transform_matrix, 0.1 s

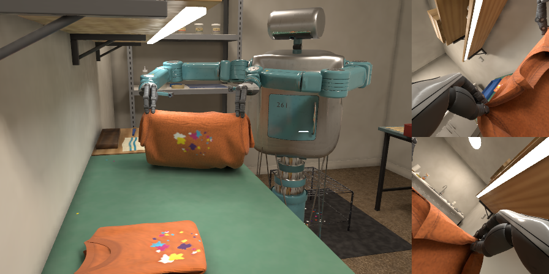R 587 -425 237, 63 29 -72, 65 29 70, 0, tips 17 36 125, 23 51 126, 3 49 125. L 505 -146 228, 54 1 -84, -84 -2 -54, 0, tips 15 -37 125, 21 -52 126, 5 -49 125. Base. Camera 1558 75 414, -92 -30 -24, -31 95 0
right matrix: -0.413 0.654 0.634 0.587 0.911 0.292 0.291 -0.425 0.005 0.697 -0.717 0.237; gripper: 0.000; thumb: 0.017 0.036 0.125; index: 0.023 0.051 0.126; middle: 0.003 0.049 0.125
left matrix: 0.026 -0.840 0.542 0.505 -1.000 -0.024 0.009 -0.146 0.006 -0.542 -0.841 0.228; gripper: 0.000; thumb: 0.015 -0.037 0.125; index: 0.021 -0.052 0.126; middle: 0.005 -0.049 0.125
base: 0.000 0.000 0.000

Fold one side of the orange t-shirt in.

right matrix: -0.413 0.654 0.634 0.576 0.911 0.293 0.291 -0.429 0.004 0.697 -0.717 0.237; thumb: 0.019 0.069 0.110; index: 0.018 0.030 0.116; middle: 0.005 0.041 0.120
left matrix: 0.017 -0.842 0.539 0.495 -1.000 -0.014 0.010 -0.151 -0.001 -0.539 -0.842 0.228; thumb: 0.019 -0.069 0.110; index: 0.019 -0.031 0.116; middle: 0.005 -0.039 0.119
base: 0.008 0.002 0.003
